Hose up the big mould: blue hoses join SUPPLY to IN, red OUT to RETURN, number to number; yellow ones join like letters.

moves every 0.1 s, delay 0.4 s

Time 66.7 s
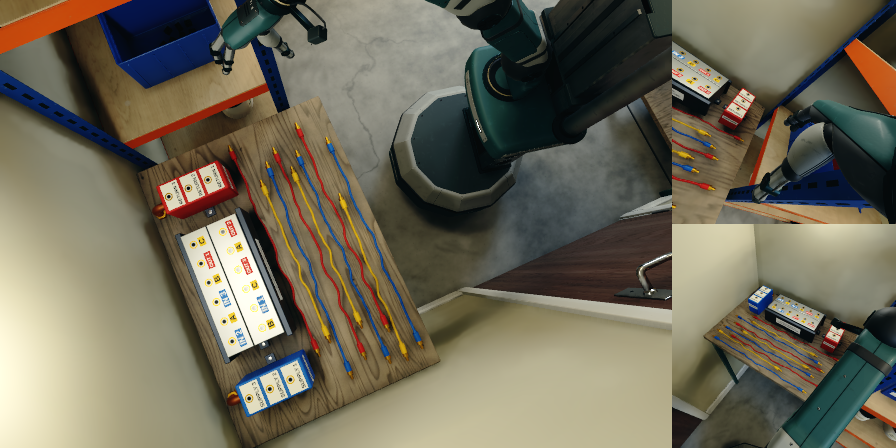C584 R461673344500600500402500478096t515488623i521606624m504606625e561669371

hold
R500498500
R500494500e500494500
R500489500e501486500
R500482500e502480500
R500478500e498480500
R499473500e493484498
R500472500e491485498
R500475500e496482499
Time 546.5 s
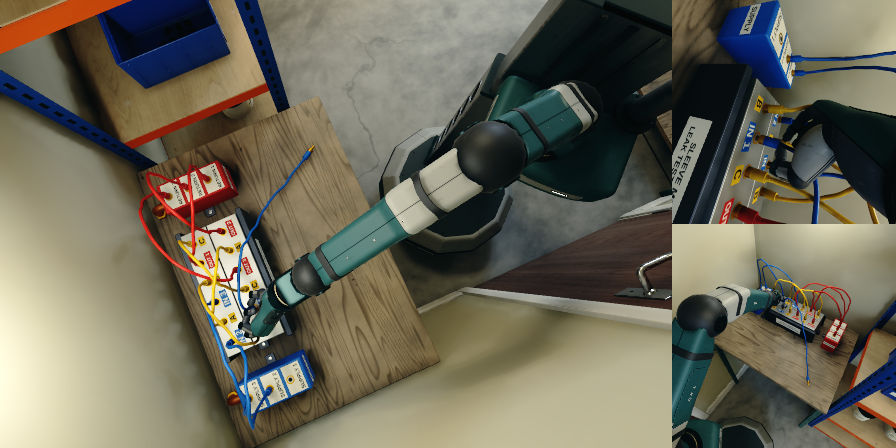C584 R447727230432571518477502403005t517533607i518563607m506543574e549639290

Ri500498500
R500501500
hold
Ri500499499
Rt500501500i500497499
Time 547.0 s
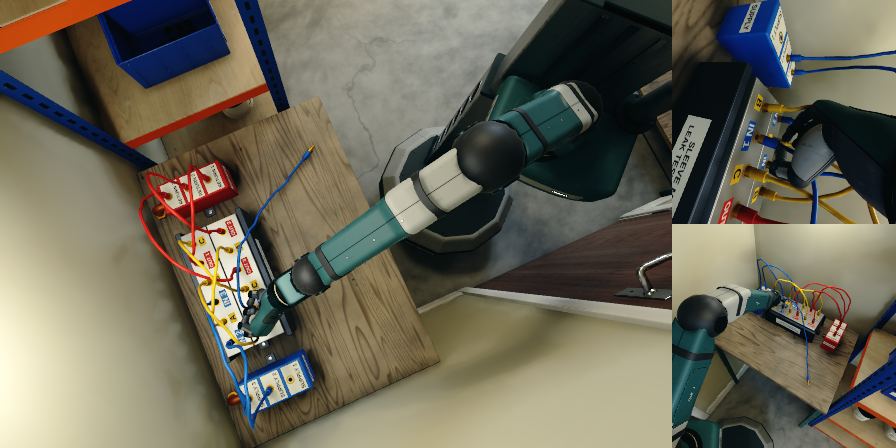C584 R447727230431570518477502403005t517533606i518562608m506543574e549640290

Rt501504500i501495500
R499500501t500499500
Rt500499500i500495500
Ri500495500
Ri500495500
Rt500502499i500498499
Rt502515492i503487491m500500498
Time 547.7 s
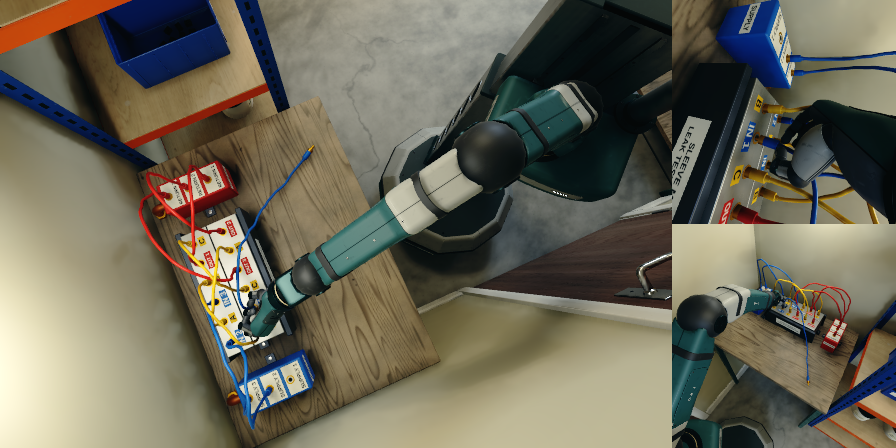C584 R447727230431570517477502403001t517534607i519557608m506543574e549640290

Rt504526484i506478482m500500497
Rt505530478i507474476m500500497
Rt505530478i507473475m500500497
Ri508472473m500500497
R500501501500500499500i508471472m500500497
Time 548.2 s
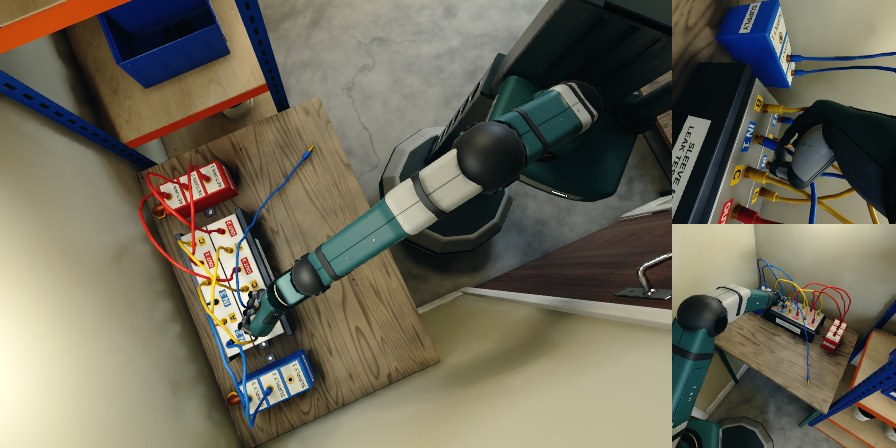C584 R447727230431570518477502403001t517533607i519554609m506543574e549640290

Rt504526480m500500497
Rm500500497
R500501500500500500500
Rt504526480i508470471m500500497
R501502499
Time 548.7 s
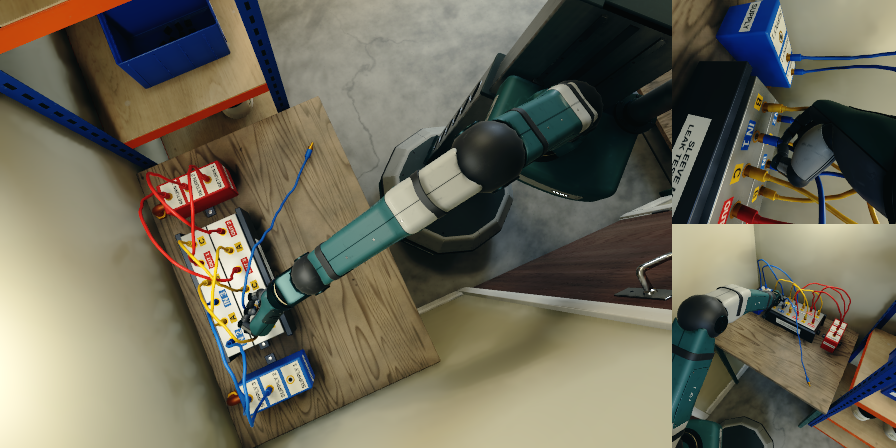C584 R447727230431571518477502403000t519539604i518555610m507544569e549640290

R503503499m500500497
R503505499
R502507499
R501512499m500501499
R501517500
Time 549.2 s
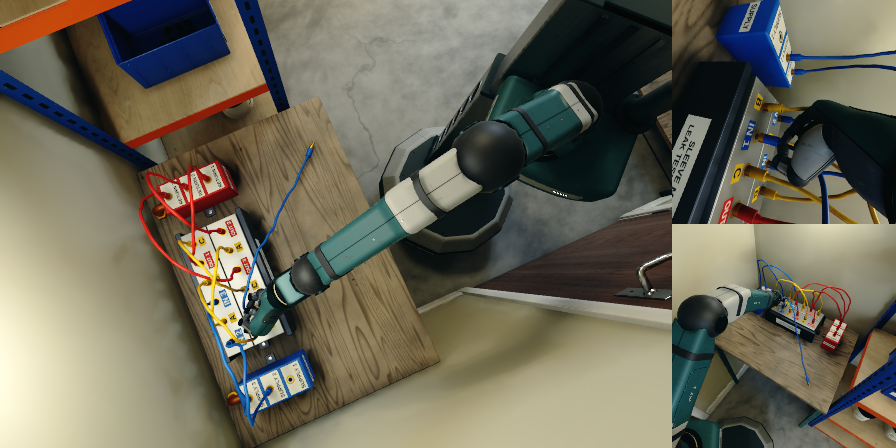C584 R447727230431571518477502403000t519539604i518555610m507544565e549640290

R501522500
R501527500
R501527500
R501527500
hold
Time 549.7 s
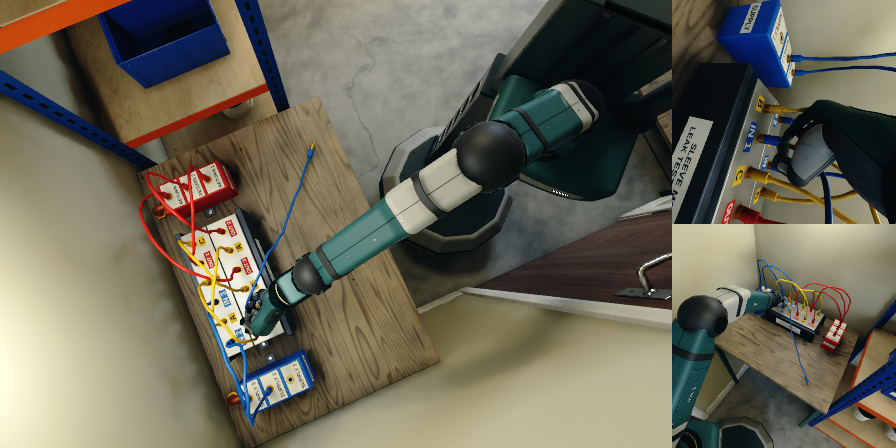C584 R447728230431570517477500403000t519540604i518555609m507545563e549640290

R502523499
hold
hold
R502523499
hold
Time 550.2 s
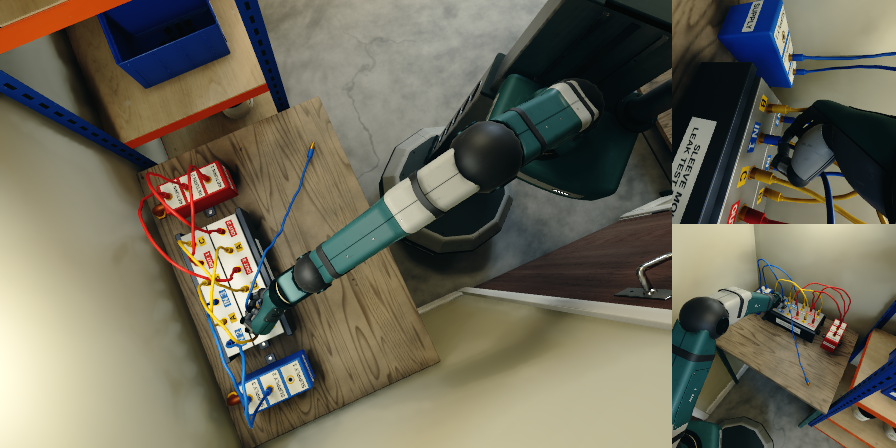C584 R447729230431570517476499403000t518540603i518555609m507545563e548641289

R502520499t503523485i507473477m500500501
R502514499t501511495i503486488m500499505
R502508499t500495502i500503497m500499509
R502502499t499489503i499511499m500499510
R501499500t500488503i499512498
Rt502489503i498512500m499501507
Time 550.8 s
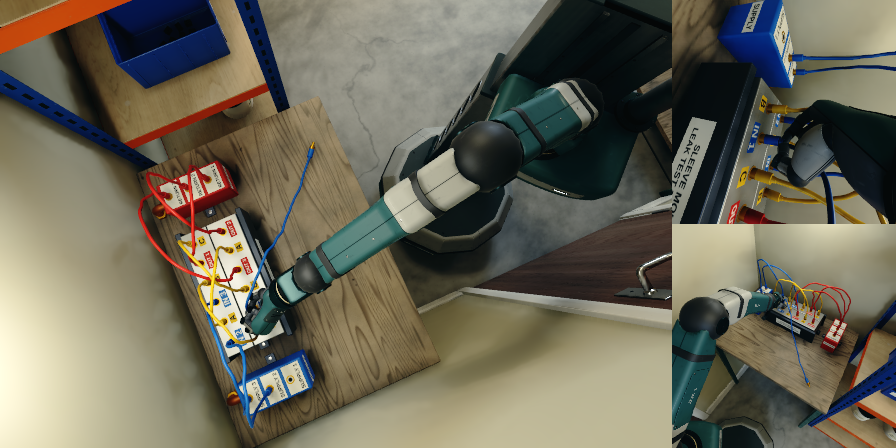C584 R447729230431570517476500403000t518540603i518555609m507545563e548641289

R500494501t501494501i498509500m499500502
R504488499500499501500t501500500i499507500m499500501
R512480501t500502499
R524475505500499500500
R534473512500499500500i500501501
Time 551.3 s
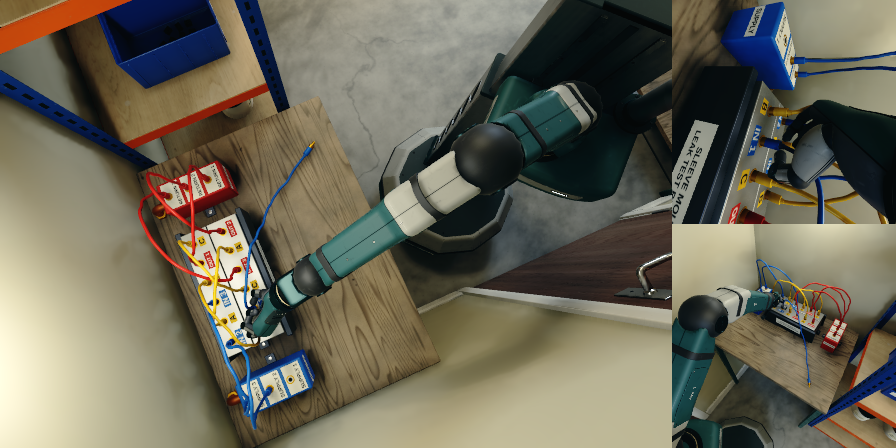C584 R448729230432571517477502403011t517528607i518564607m507543574e549640289

R542477520500499500500t500501500i500499501m501500499
R544481529500501499500
R540484537499503497500i500496500
R531487543497507495500
R520490548496511493500
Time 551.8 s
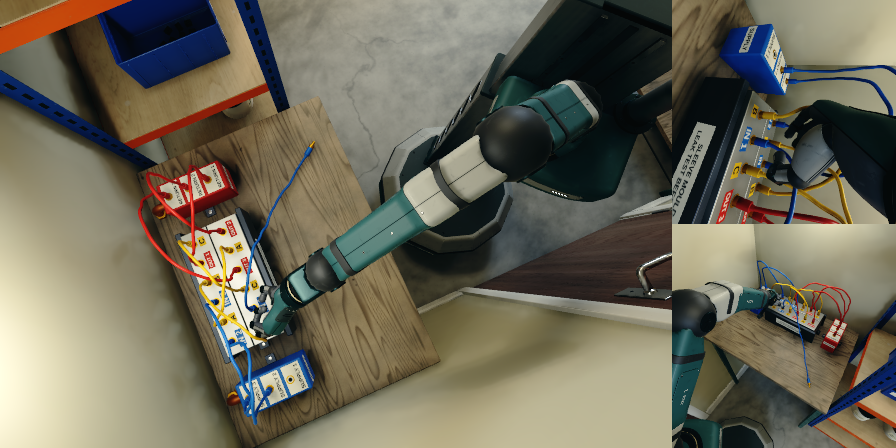C584 R456720233431571517478502402014t517528606i517570607m506543575e556630293

R511493551495515491500
R504495551494516490500i500499500
R500497550494517491500
R499498549494517491500
R499498549494517492500
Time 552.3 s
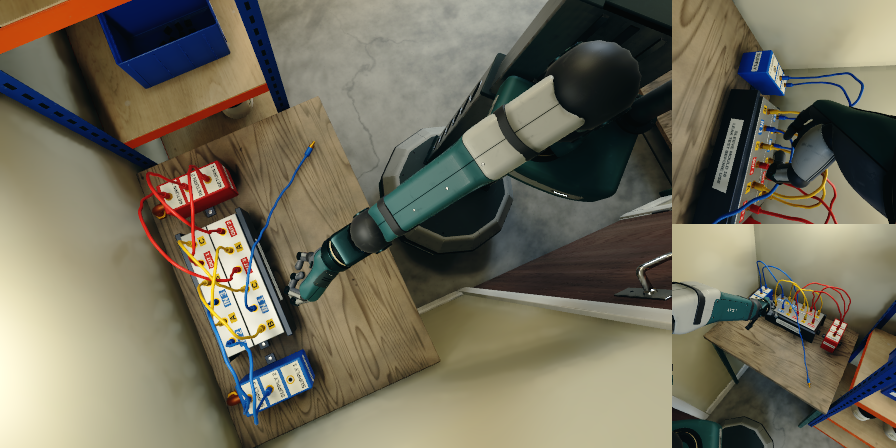C584 R475712252437575519470499405011t518528606i517567608m507543574e572615306

R500499548494517492500
R500500547494517493500
R499501547494518493500
R499504547494518493500
R500508546494518494500
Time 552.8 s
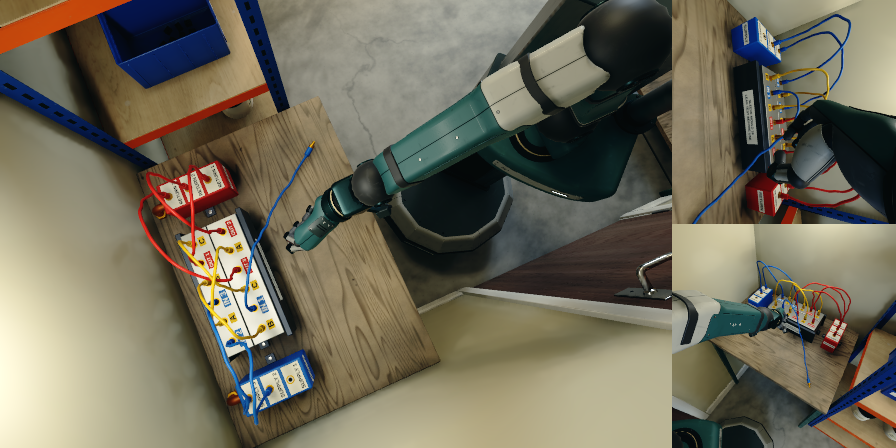C584 R477711277457586526443496418011t518529606i517566608m507543574e577610315

R500515545494518494500
R500520545494518495500
R500527545494517495500
R500533545494517495500
R500539542494517495500
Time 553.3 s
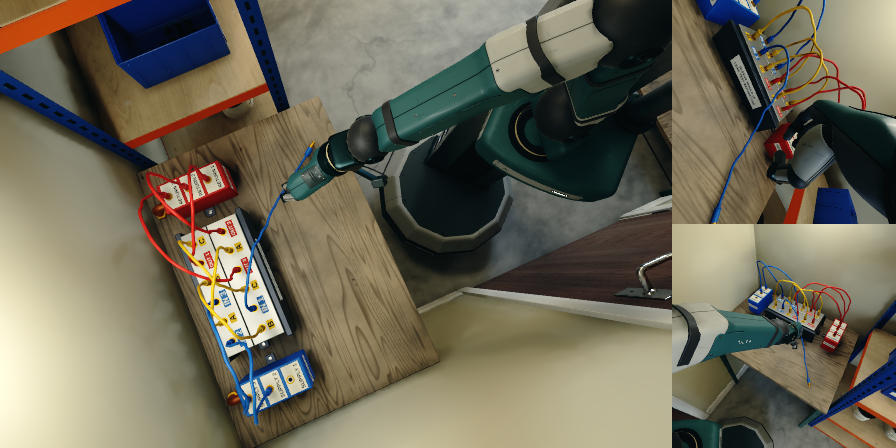C584 R478713300477594526419497441011t517529606i517566608m507543574e579609321

R501543538495515496500
R501544531496512498500
R501542522497508499500
R501535513499505499500
R500527506
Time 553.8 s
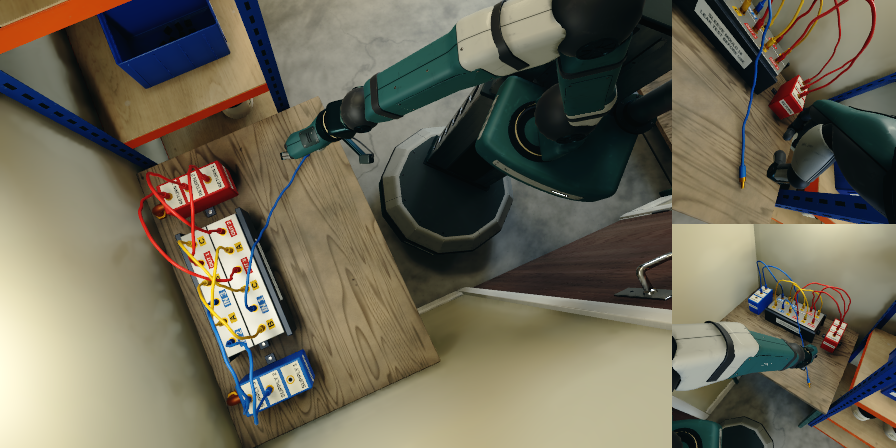C584 R478726320492597521406500467011t517529606i517566608m507543574e570613326

R500517503
hold
R501501500
hold
R500500500
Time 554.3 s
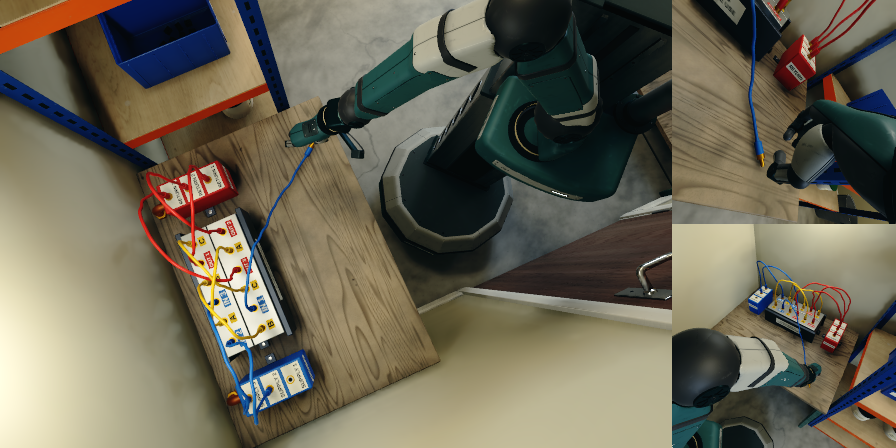C584 R479747331499599516402502483011t517529606i517566608m507543574e556622330

R499502500499502500500
R498505499496505499500
R497508497494508497500
R496511497493510496500
R496513497493510497500
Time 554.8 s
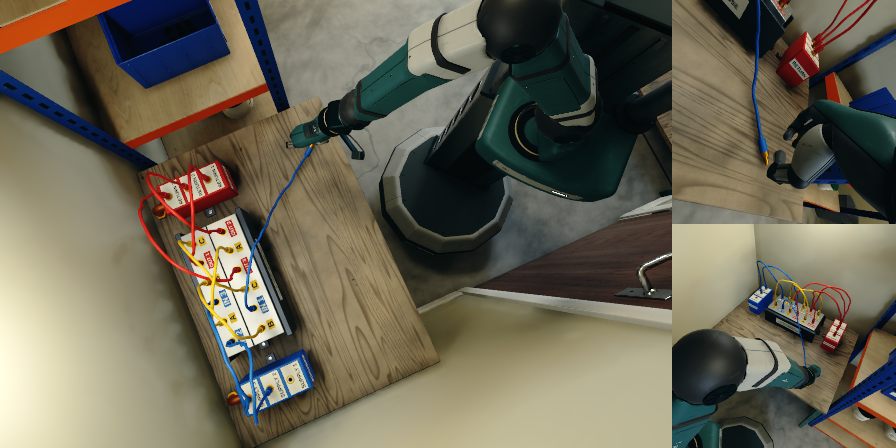C584 R479750332499599516402502483011t517529606i517566608m507543574e555623330

R496515497493510498500
R498516498495508498500
R499515499
R501513500
R501510499500500500500
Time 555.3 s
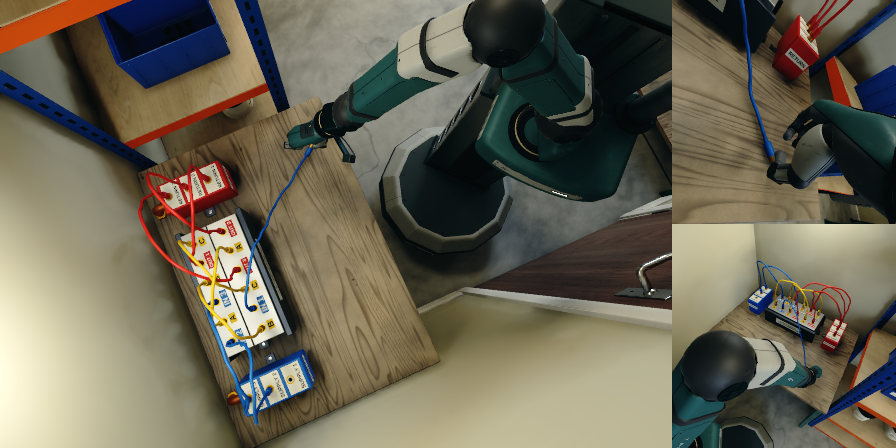C584 R478754330505600506400505496011t517529606i517566608m507543574e551626330

R501506499
R500502500
hold
hold
hold
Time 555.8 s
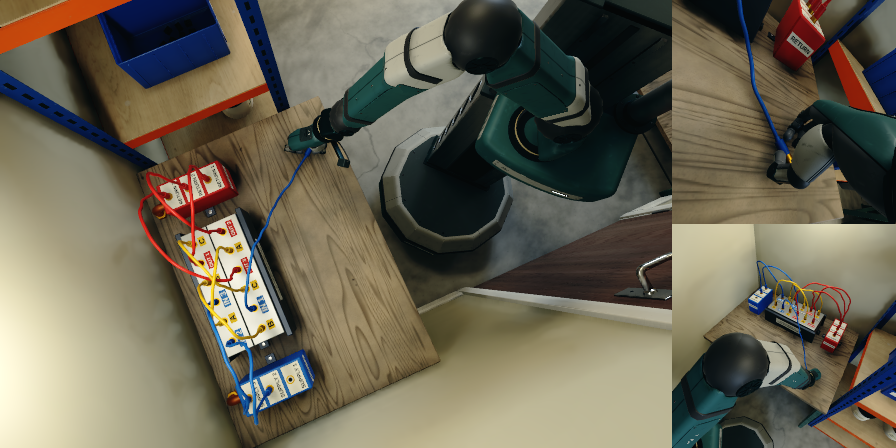C584 R477761329507600501400507503011t517529606i517566608m507543574e546631330

Rt500504500i501495500
hold
Rt500504500i501495500
Ri500495500
Rt500498500i500499500
Rt501508496i502491495m500500499
Rt502518489i504483488m500500497
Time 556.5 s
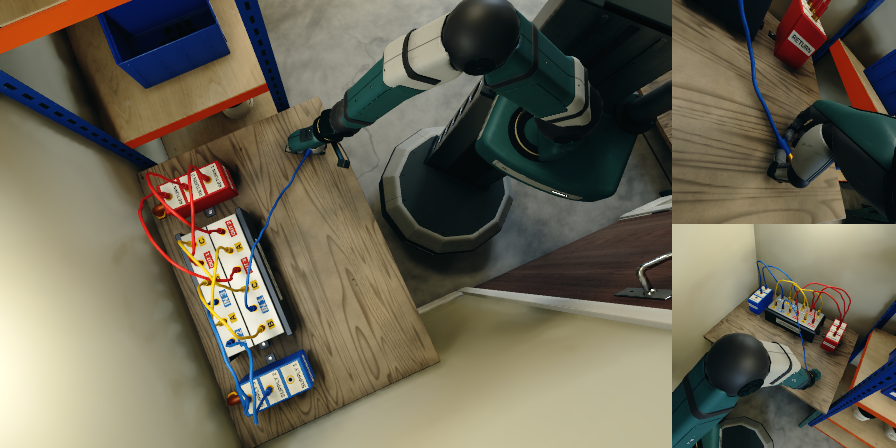C584 R477762329507600501400507503007t518531606i518562608m507543574e545631330

Rt503525484i505478483
Rt503523486i504480486m500500497
Rt504524485i505478485m500500497
Rm500500497
Ri505477484m500500497
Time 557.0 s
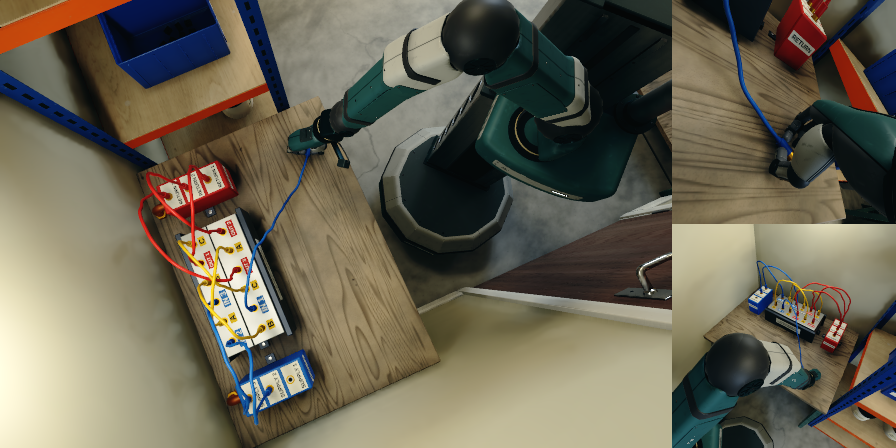C584 R477762329507600501400507503001t518534605i519557606m507543573e545631330

Rm500500497
hold
R500497500i505477482m500500497
R500490500
R500480498
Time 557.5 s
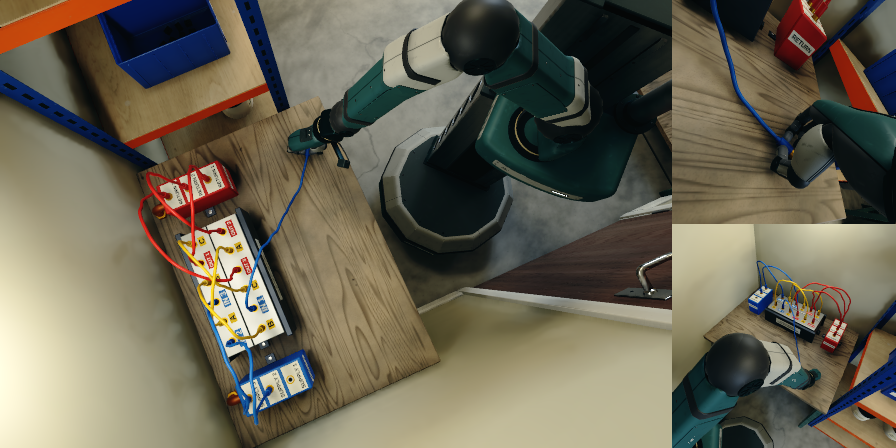C584 R477762329507600501400507503000t518536605i519558607m507544568e545631330

R501467493499501502500m500501498
R503461483497501504500
R505461470494502506500
R505465459492502507500
R505468454491502508500
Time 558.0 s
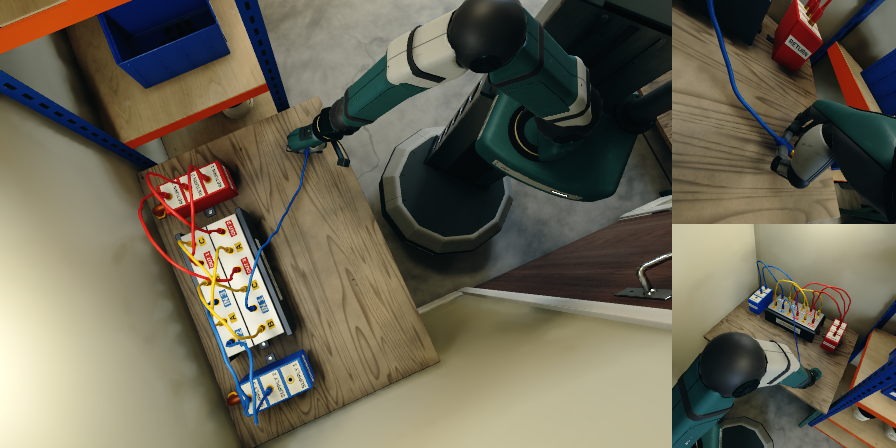C584 R477758329507600501400507503000t518536605i519558607m507544565e548628330

R505470452489502509500
R506472451488502509500
R507476448487501508500
R508481446486501507500
R508486445484501507500
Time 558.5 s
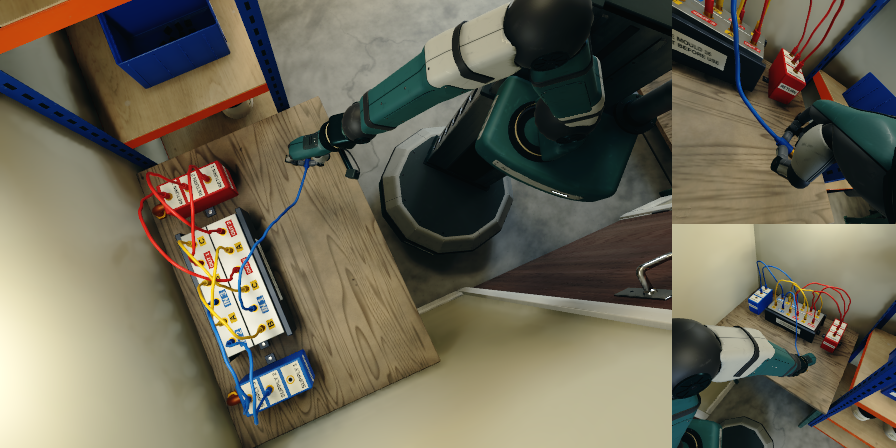C584 R479741315497600492400498505000t518536605i519558607m507545563e562617324

R509491445483500507500
R510496444482499507500
R510500444481499506500
R510501444481499504500
R509501444480498503500
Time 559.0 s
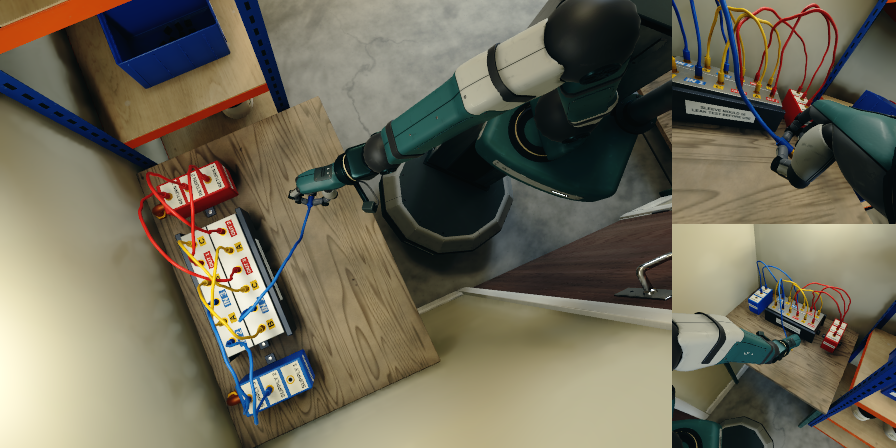C584 R482727286481592467402484511000t518536605i519558607m507545563e570613317

R508500444480498503500
R507500445480497502500
R505498445480497501500
R504496446480497500500
R502495446480496500500
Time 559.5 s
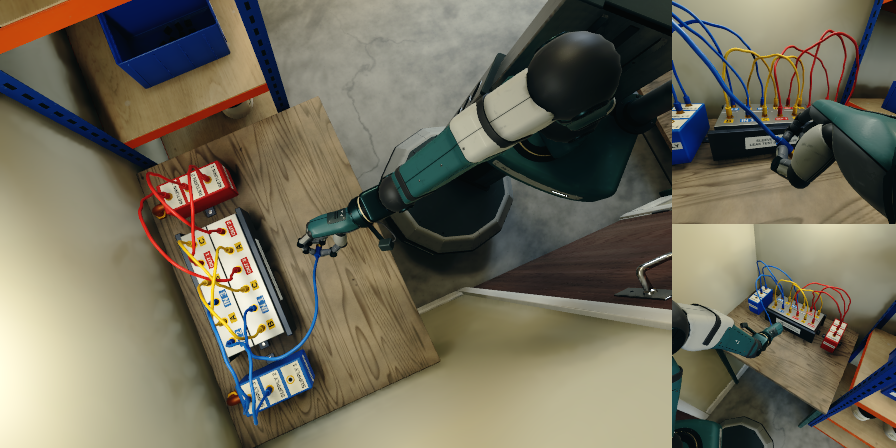C584 R486726257474574438403479516000t518536605i519558607m507545563e566618307

R501495446481496499500
R498495446481496498500
R494495446482496498500
R486498448486497498500
R475502451492498499500
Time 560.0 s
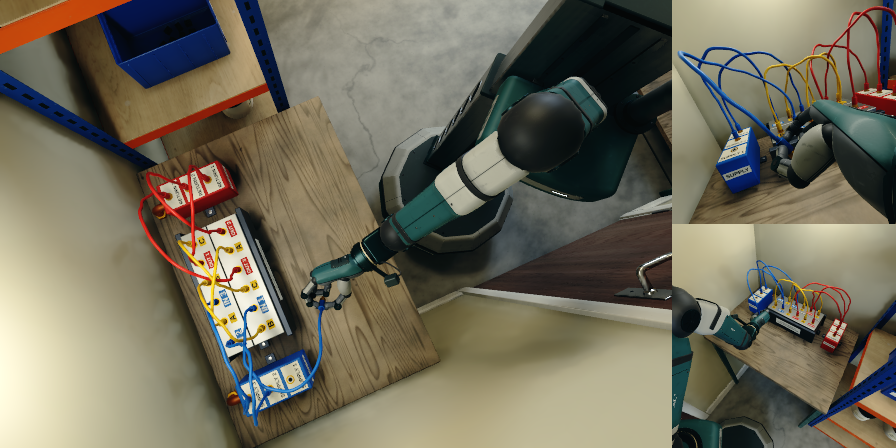C584 R489723227477547415403484518000t518536605i519558607m507545563e561627293

R469505458496499499500
R469508467
R474510475500500500500
R480510483
R487508491
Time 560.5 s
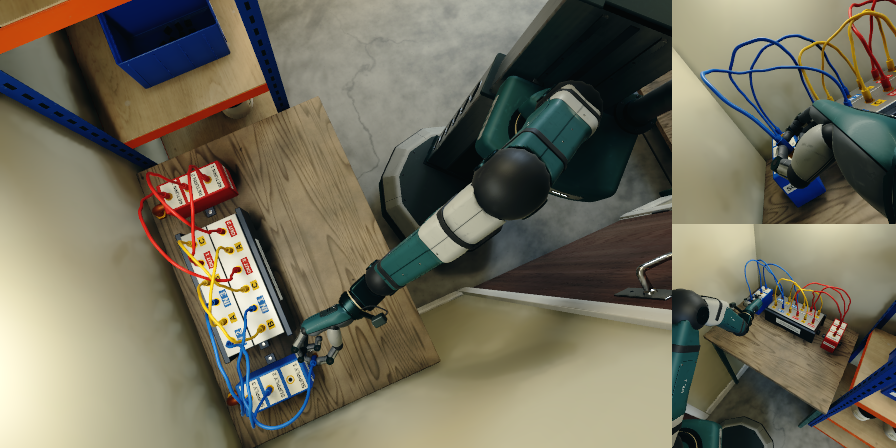C584 R483721199484523404401492515000t518536605i519558607m507545563e556641279

R493504497
hold
hold
hold
hold
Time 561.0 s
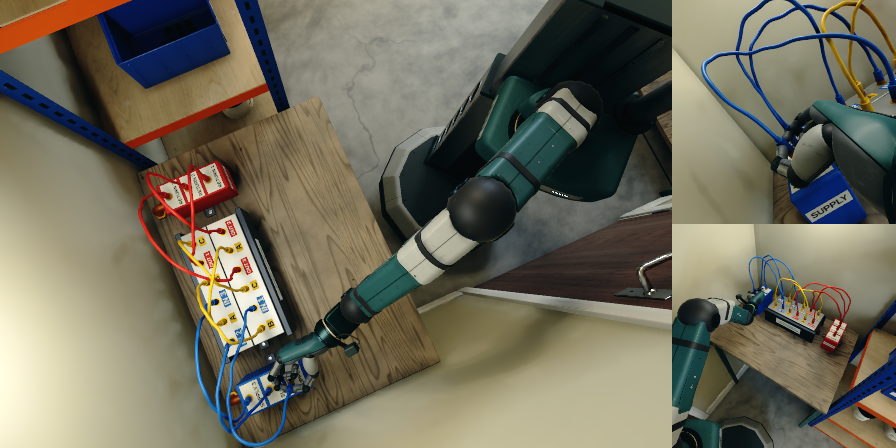C584 R472725186485522404401493514000t518536605i519558607m507545563e551654274

R500504501499500499500
R501508501498500498500
R501509501497500498500
R501507501497500498500
R500506501
R500505500
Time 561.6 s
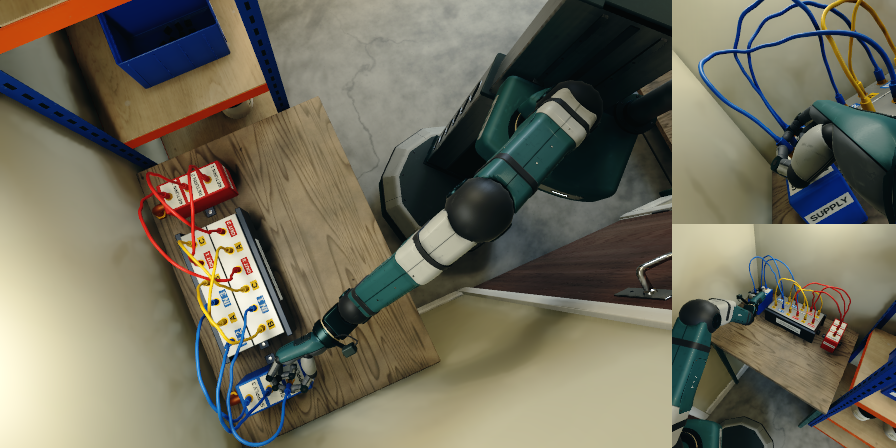C584 R471726186484522404401493514000t518536605i519558607m507545563e551655274

R498503499
R497503497
R496503496
R497503496
R497502497
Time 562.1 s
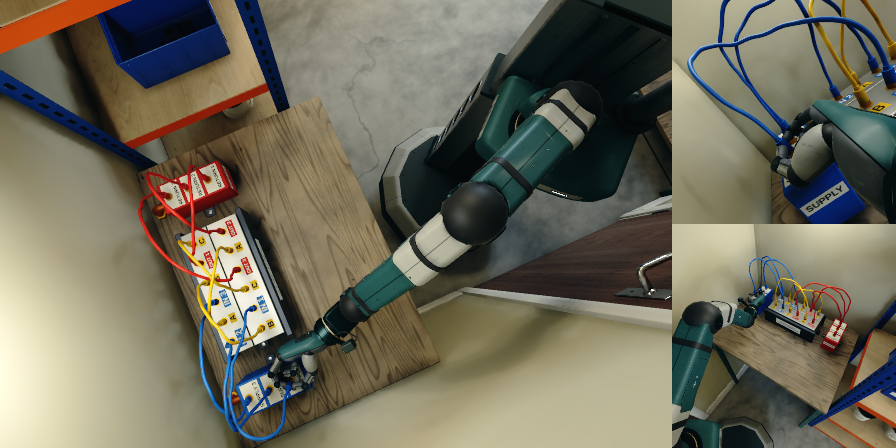C584 R472730186484519403401496515000t518536605i519558607m507545563e550657273

R498501498500500500500
R499502500
R501502503
R502503505
R502504506
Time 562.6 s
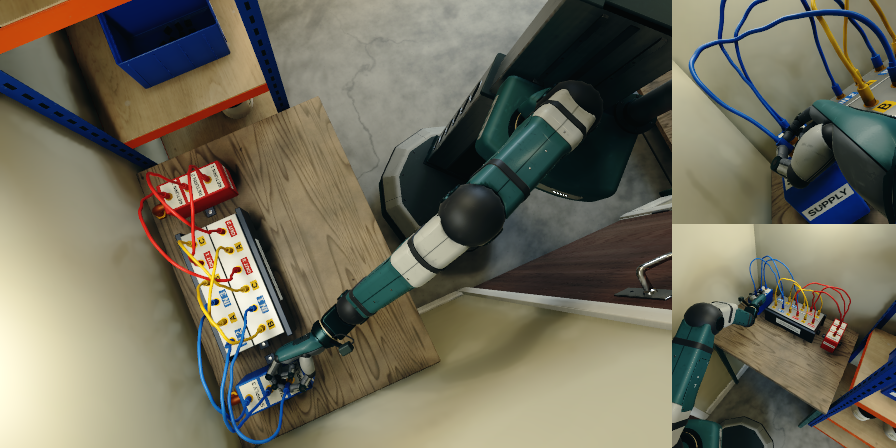C584 R470730185484519403401496515000t518537605i519558607m507545563e550659273

R503505507
R503506507500500500500
hold
R501505504501500499500
hold
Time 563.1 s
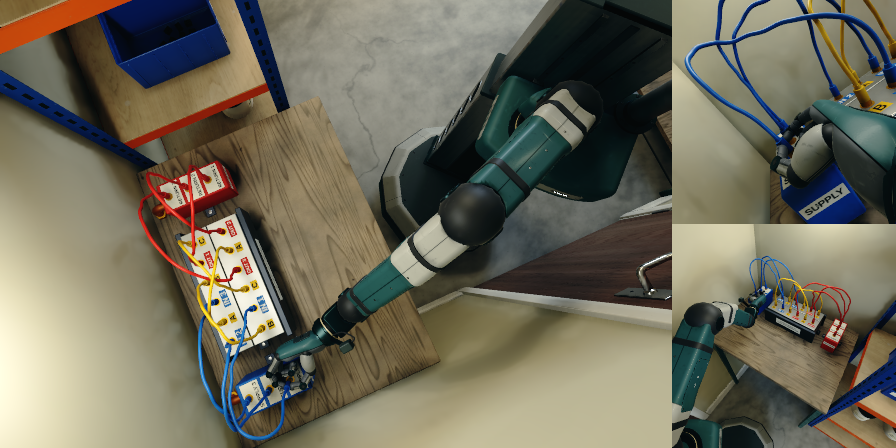C584 R471730186484519403401496516000t518536605i519558607m507545563e550659273

hold
hold
hold
hold
R501505502
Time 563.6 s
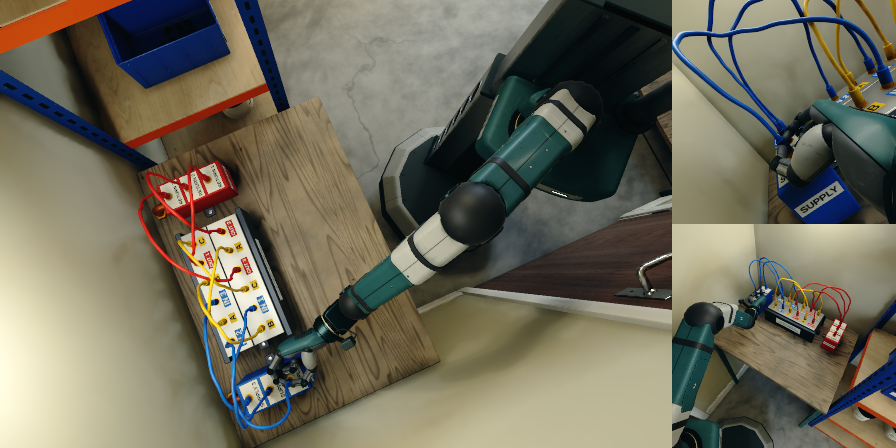C584 R471731188483519403401495516000t518536605i519558608m507545563e549658273

R500506501
R501506503
R503507504
Rt503522486i505476481
R501505502
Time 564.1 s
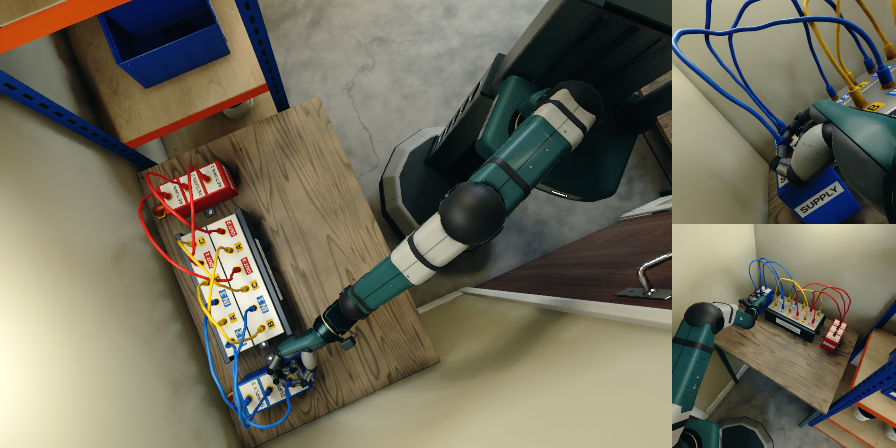C584 R471731188483518403401495516000t518536605i519558608m507545563e549658273

hold
hold
hold
hold
R501504502t501512493i502486491
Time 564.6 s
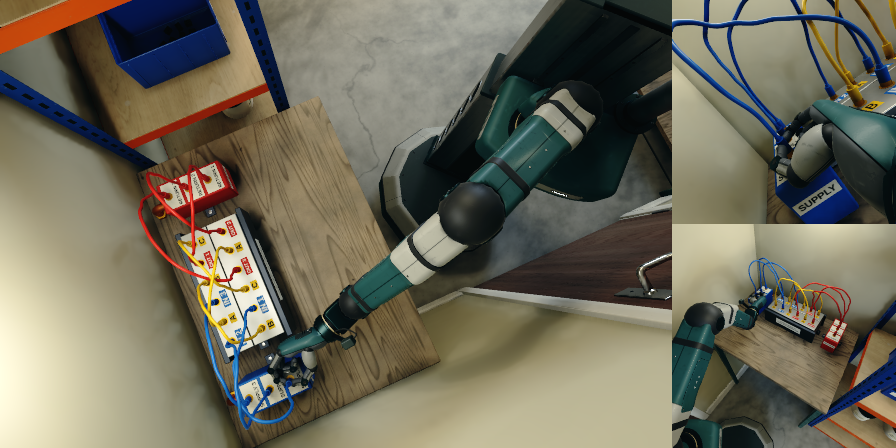C584 R471731188483519403401495516000t519536606i519558608m507545563e549659273

R501503502t500501500i500499500
Rt500498500i499502500
Rt500496501i498504500
R500499501501500499500t500495500i499506499m500499503
R499495500502500499500t499494501i499505499m500500506
R499491500503500500500t499497500i499503500m500498507
R499490500503500500500m500500506
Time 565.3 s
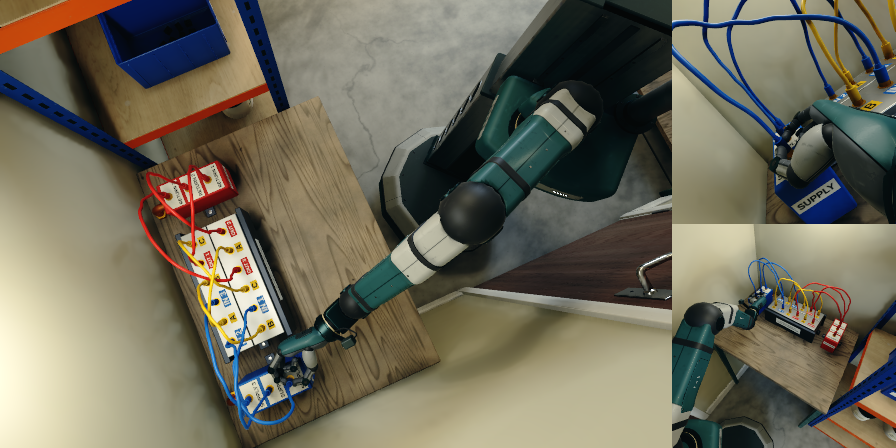C584 R471732188483519403401496516002t519535606i519559608m507545563e549658273

R499491500503500499500t500501499i500499500m499500505
R500493500503500499500i500499500m499501504
R500495500
R500498500501500500500
hold
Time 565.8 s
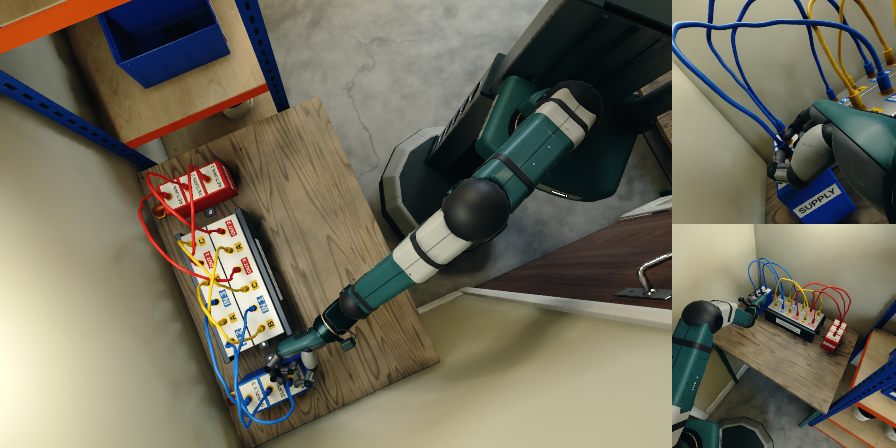C584 R471729188484523404401496516010t518529607i517565608m507543570e550655274

hold
Rt500504500i501495500
R500500499
Rt500504500i501495500
Ri500495500
Ri500495500
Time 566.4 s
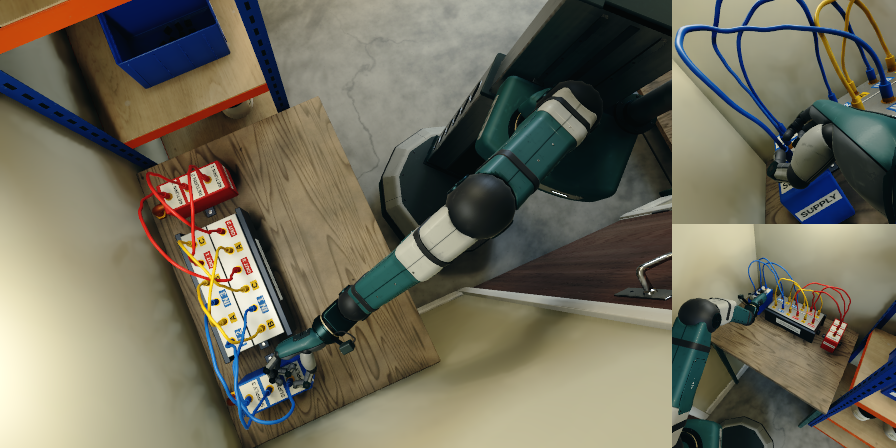C584 R471727189484526405401496515009t518530606i518565608m506544574e551653275

Rt499502500i500495500
Rt500503500i501495500
Rt500498500i501495499
Ri500497499
Rt501511494i502489493m500500499
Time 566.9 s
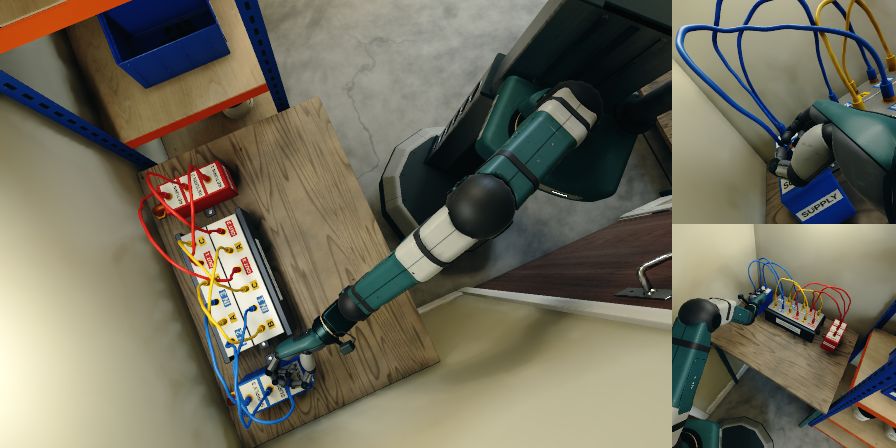C584 R471727188484526405401496515001t518534606i518557608m506544574e551653275

Rt503523486i505481484m500500497
Rt504530479i506476477
Ri506475477m500500497
Ri506475478m500500497
Rt503525483i505477481m500500497
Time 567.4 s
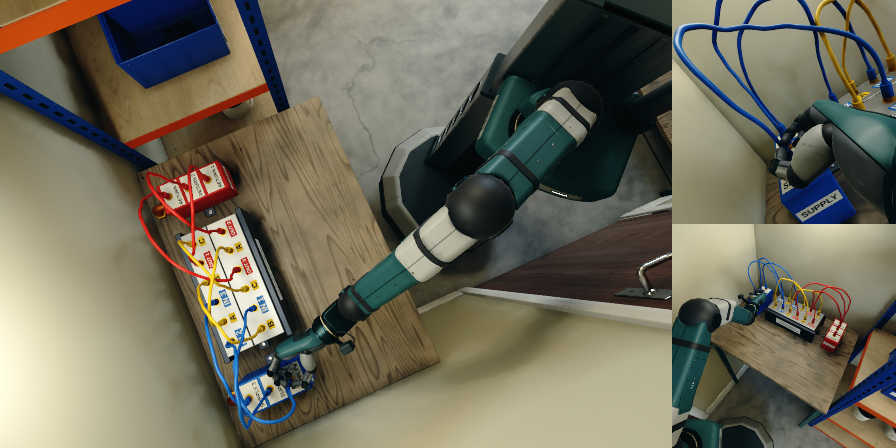C584 R471727188484526405401496515000t518534606i519552608m506544574e551653275

Rt503521486i505479484m500500497
R499501498t502518489i504481487m500500497
R499502497t501515492i503484490m500500497
R500504498t501514493i503486491m500500497
R500507499t502516491i504484489m500500497
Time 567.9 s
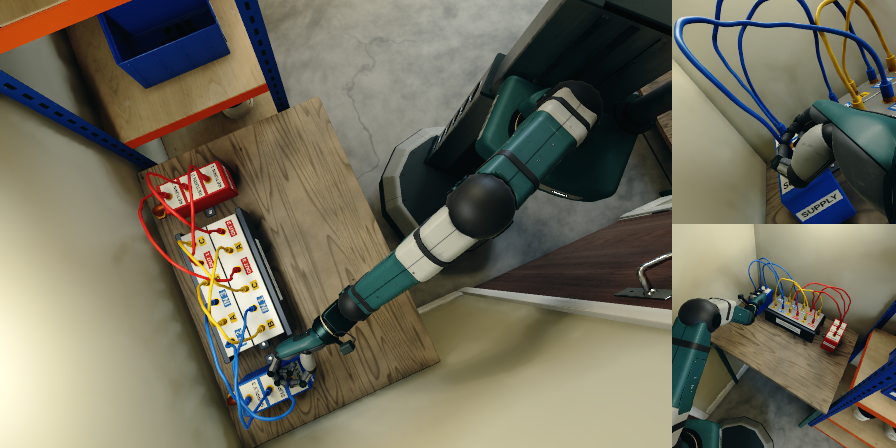C584 R471727188484526405401496515000t518538605i519553607m506544569e551653275

R500512499t502519488i504481486
R500517499t503522486i505479484m500501498
R500522500501500499500t503525484i505477482
R500525500t504527481i506475479
R500522499t504529478i507474476
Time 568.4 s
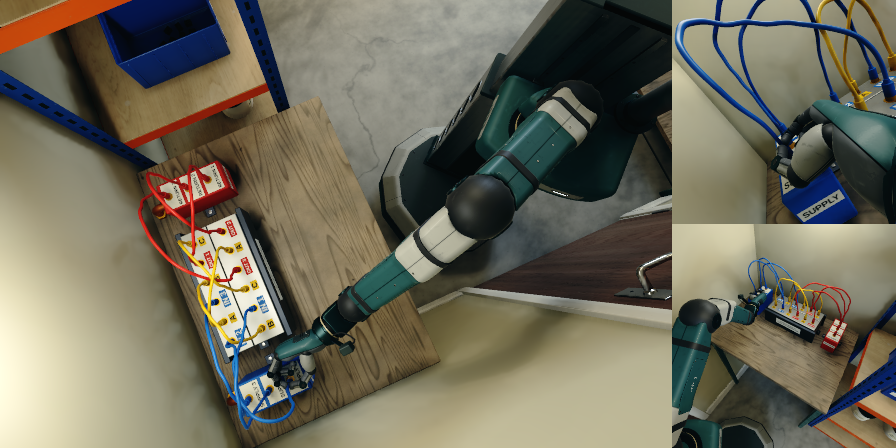C584 R471728188484525405401496515000t518537606i519553608m506544564e551654275

Rt504529479
hold
hold
R500516500t503527480i506474478
R500510500t502519488i504483486m500499503
